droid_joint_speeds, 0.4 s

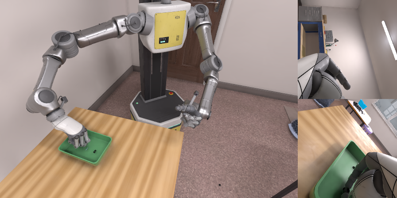R joints 23 85 -46 60 -40 52 83, 560 -665 710, 15 -15 -98, 66 75 -2, 2, tips 18 37 122, 19 64 123, 7 47 74, -11 43 66. L joints 58 -2 -60 39 -120 -45 -74, 695 -265 870, 6 -79 61, -100 -7 0, 13, tips 15 -30 134, 16 -71 135, 7 -47 81, -11 -44 72. Torso joints 544. Camera 1016 -536 1273, -70 30 -64, 40 92 -1

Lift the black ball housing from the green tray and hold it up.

[0.11, 0.15, 0.00, 0.12, -0.04, 0.10, 0.14, 1.00, 0.000, 0.000, 0.000, 0.000, 0.000, 0.000, 0.000, 0.000, -0.008, 0.000, 0.003, -0.008, 0.00, 0.00, 0.00, 0.00, 0.00, 0.00, 0.00, 0.88, 0.000, 0.000, 0.000, 0.000, 0.000, 0.000, 0.000, 0.000, 0.000, 0.000, 0.000, 0.000, 0.000]
